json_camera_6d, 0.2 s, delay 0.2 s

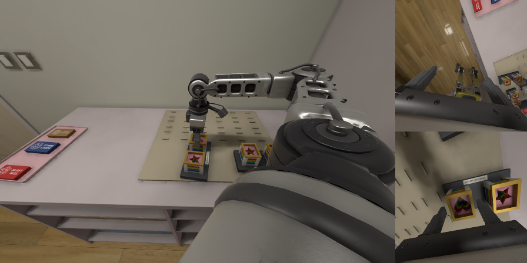R 5 21 534, 0 77 64, -15 63 -76, 71. L -470 -46 15, 0 76 64, 64 -49 59, 110. Base. Head -50 40. Camera 1314, 0 -76 -64
{"right": {"position": [0.005, 0.021, 0.534], "rotation": [0.988, 0.098, -0.116, -0.152, 0.634, -0.758], "gripper": 0.071}, "left": {"position": [-0.470, -0.046, 0.015], "rotation": [-0.766, -0.415, 0.491, 0.643, -0.494, 0.586], "gripper": 0.110}, "base": [0.000, 0.000, 0.000], "head": [-0.872, 0.700]}

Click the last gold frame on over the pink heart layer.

{"right": {"position": [0.005, 0.025, 0.538], "rotation": [0.988, 0.095, -0.119, -0.152, 0.636, -0.757], "gripper": 0.071}, "left": {"position": [-0.470, -0.046, 0.015], "rotation": [-0.766, -0.415, 0.491, 0.643, -0.494, 0.586], "gripper": 0.110}, "base": [0.000, 0.000, 0.000], "head": [-0.871, 0.699]}
